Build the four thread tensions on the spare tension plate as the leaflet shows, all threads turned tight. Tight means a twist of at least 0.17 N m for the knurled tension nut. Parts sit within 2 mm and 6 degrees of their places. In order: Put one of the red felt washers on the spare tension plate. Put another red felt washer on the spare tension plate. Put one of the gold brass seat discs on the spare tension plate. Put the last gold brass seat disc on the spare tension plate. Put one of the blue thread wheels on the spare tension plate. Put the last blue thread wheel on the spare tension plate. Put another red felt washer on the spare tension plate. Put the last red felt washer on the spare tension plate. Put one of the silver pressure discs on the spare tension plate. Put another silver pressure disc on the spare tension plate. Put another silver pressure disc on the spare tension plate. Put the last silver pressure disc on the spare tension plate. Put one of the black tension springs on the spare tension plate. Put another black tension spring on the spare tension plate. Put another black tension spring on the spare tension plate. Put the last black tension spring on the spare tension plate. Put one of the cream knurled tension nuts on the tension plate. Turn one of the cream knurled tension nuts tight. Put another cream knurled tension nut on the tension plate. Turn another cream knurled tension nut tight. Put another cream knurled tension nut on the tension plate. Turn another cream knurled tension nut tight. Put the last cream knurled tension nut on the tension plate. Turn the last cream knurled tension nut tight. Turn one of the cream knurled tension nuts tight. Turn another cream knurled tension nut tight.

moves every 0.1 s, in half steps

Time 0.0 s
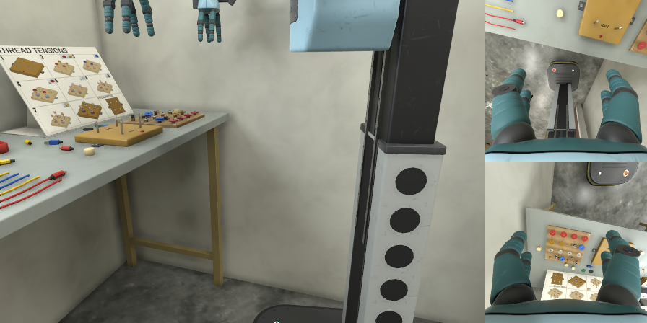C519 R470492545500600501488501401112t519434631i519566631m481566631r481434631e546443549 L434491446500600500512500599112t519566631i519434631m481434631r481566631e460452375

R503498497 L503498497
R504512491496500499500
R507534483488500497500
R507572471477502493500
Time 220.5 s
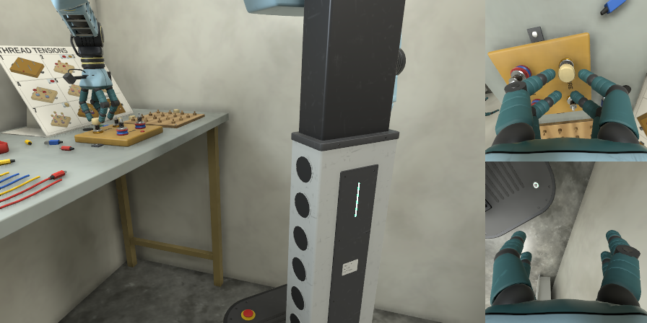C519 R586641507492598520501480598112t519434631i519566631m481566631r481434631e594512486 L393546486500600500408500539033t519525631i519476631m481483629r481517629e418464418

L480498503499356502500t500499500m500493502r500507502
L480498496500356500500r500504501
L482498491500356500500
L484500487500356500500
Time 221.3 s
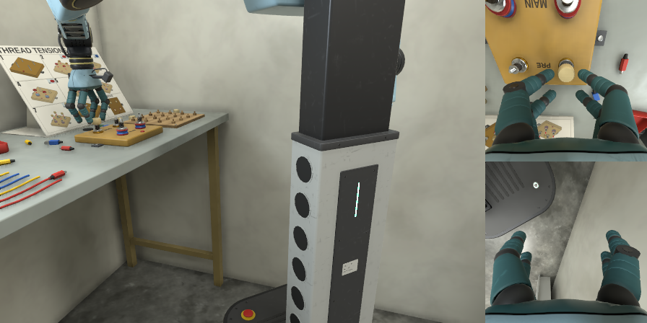C519 R586641507492598520501480598112t519434631i519566631m481566631r481434631e593512486 L387547482500600500479500402033t519524631i519475631m481476631r481524631e421470417

L505498476499356502500e516516481
L511498478499354502500
L515498478500354500500
L518498481500356500500
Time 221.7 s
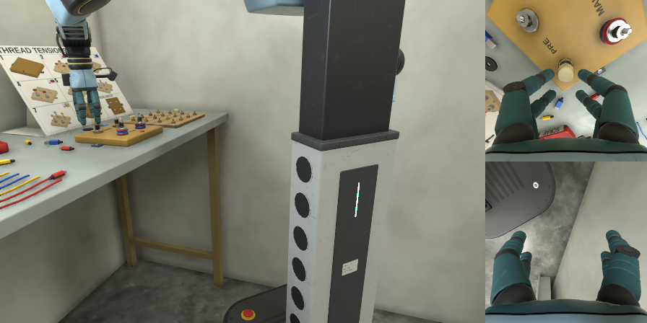C519 R586641507492598520501480598112t519434631i519566631m481566631r481434631e593512486 L388546478500600500562500422033t519524631i519475631m481476631r481524631e424473413

L522498487500356500500
L524500492500356500500
L525500497500356500500
L525500501500356500500
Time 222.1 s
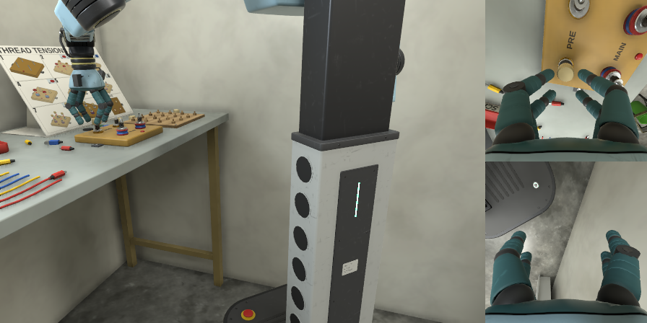C519 R586641507492598520501480598112t519434631i519566631m481566631r481434631e593512486 L391547477500600500600500498033t519524631i519475631m481476631r481524631e429480411

L526498506500356500500
L523498511500354500500
L519498516500354500500e534550524
L516500519500356500500e532548534
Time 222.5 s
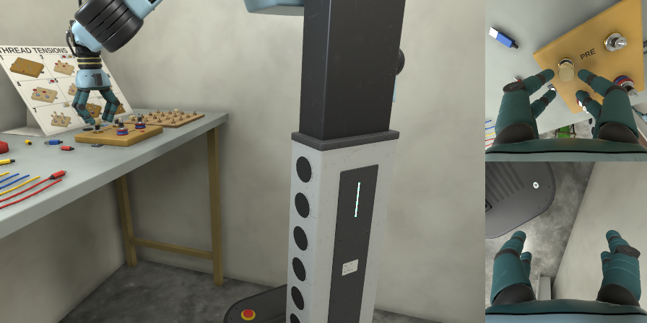C519 R586641507492598520501480598112t519434631i519566631m481566631r481434631e593512486 L395546478500600501564500576033t519524631i519475631m481476631r481524631e436489414

L511500521498356499500e531548540
L506500522498356499500e535548548
L502498522500364500500e531544551
L502498516499404502500
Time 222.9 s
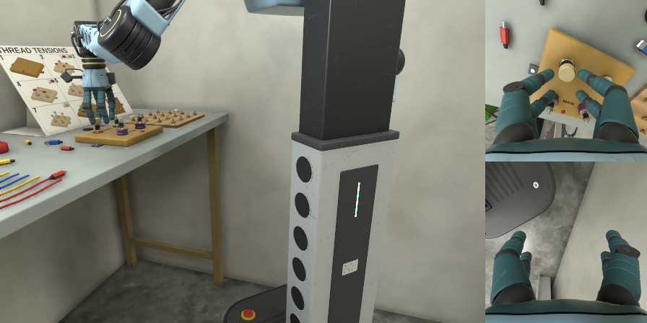C519 R586641507492598520501480598112t519434631i519566631m481566631r481434631e593512486 L396547482501600500483500599033t519524631i519475631m481476631r481524631e442498421

hold
hold
L500498500500498500500
hold
